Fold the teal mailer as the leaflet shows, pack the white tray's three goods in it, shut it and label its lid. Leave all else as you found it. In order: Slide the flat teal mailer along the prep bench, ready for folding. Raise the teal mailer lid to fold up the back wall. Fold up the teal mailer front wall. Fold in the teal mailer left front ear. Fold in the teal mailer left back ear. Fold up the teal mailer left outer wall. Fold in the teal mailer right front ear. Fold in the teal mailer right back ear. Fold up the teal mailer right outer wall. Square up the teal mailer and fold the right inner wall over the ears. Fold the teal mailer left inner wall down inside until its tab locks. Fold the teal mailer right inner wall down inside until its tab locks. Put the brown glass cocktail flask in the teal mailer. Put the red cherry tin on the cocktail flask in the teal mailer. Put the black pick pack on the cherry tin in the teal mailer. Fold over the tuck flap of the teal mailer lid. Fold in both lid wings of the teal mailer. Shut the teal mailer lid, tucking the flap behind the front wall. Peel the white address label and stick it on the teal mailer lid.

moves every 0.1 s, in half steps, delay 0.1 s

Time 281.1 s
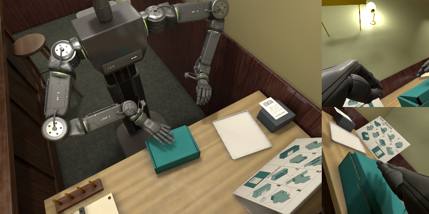C553 R473719368517598489584480451025t547587562i523620581m503629586r486622581l466603571e379667351 L523702400478555420484579559000t512465604i518457606m504459605r489458602l477456592e550644495

R457480538
R474488522503490506500
hold
R496500503502498501500
hold
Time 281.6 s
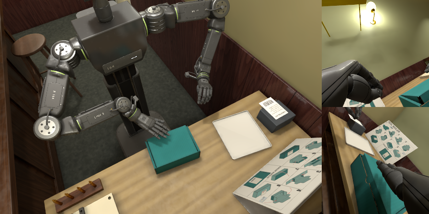C553 R467717374513599493590485458025t547587562i523620581m503629586r486622581l466603571e374663350 L524702401479556420484579559000t512465604i518457606m504459605r489458602l477456592e551642494

R497500501
hold
hold
R496516491500488500500
R493536483500476500500
R491550484500476500500 Li500502499
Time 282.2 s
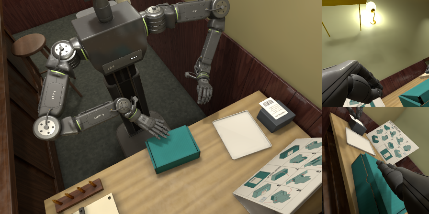C553 R467718373513599494591486461025t547587562i523620581m503629586r486622581l466603571e374663350 L524702401479556420484579559000t512465604i518457606m504459605r489458602l477456592e551642494

R490554490e488508505
R491550500e496516507
R494546503
R497540505500498500500
R498538504i500499501
